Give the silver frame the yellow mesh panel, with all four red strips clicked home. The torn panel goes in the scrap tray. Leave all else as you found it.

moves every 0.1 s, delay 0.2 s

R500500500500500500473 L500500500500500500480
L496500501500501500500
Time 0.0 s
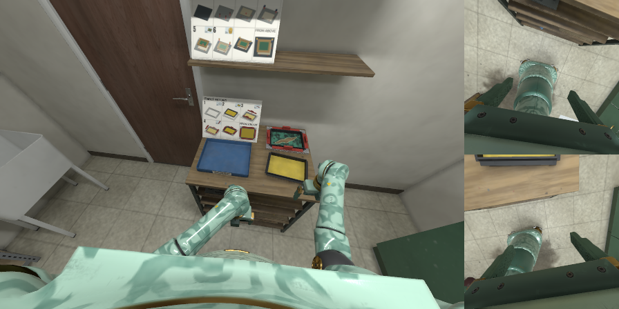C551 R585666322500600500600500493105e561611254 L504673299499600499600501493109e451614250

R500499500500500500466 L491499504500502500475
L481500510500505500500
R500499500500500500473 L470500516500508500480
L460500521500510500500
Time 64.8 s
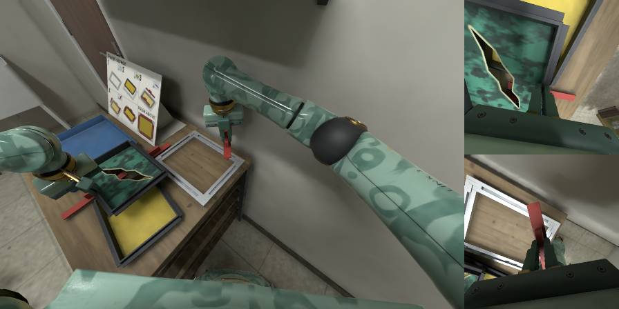C551 R496596345506600504600494506011e551553301 L387610305489599508440500420005e364525243

L452499527
L454499531
L455498533
L456499533
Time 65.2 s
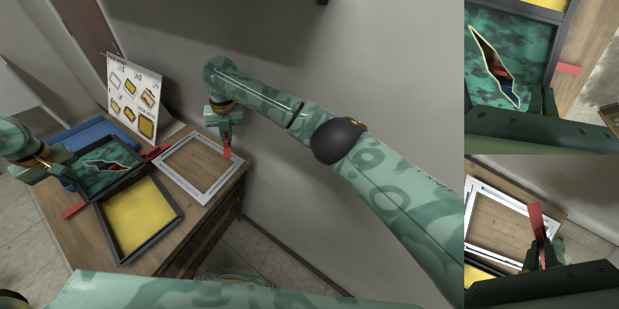C551 R496596345505600504600494506011e551553301 L369610315489599507440500420005e364530244

L456499533
L456500534
L458500533
L465502528
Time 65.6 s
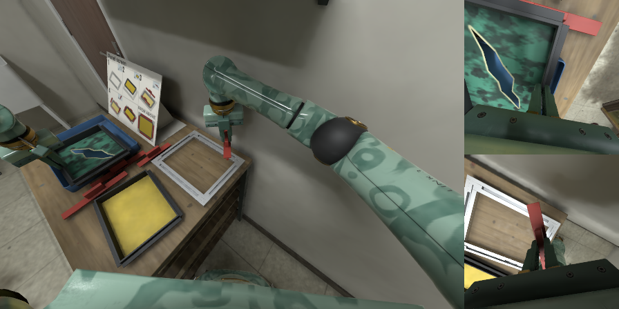C551 R496596345506600504600494506011e551553301 L347610331490599507440500420005e367551254

L474506522
L485513513
L494520507
L499524503
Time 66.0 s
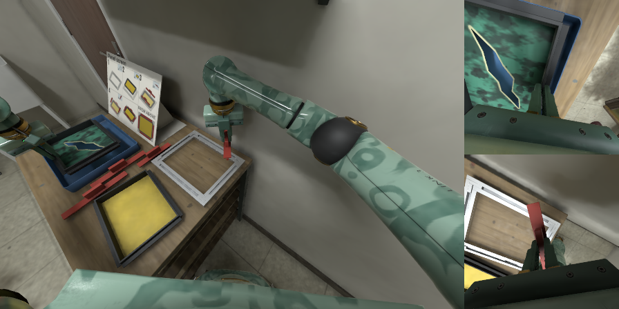C551 R496596345506600504600494506011e551552301 L336614338490599507440500420005e375559268

L501524501
L502520500
L502514500
L502507500
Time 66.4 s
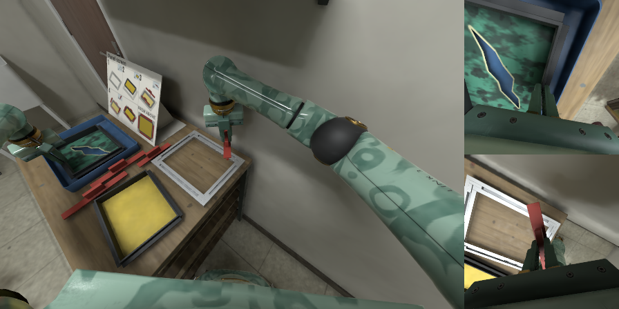C551 R496596345506600504600494506011e551552301 L336624338489599508440500420005e377563271

L501503500
hold
hold
L500502500500500500522
L500501500
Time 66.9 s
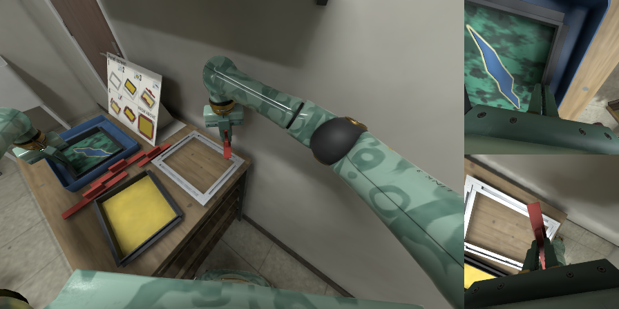C551 R495596345505600504600494506011e551553302 L336624339489599508440500420005e377563271

hold
L501499500
hold
hold
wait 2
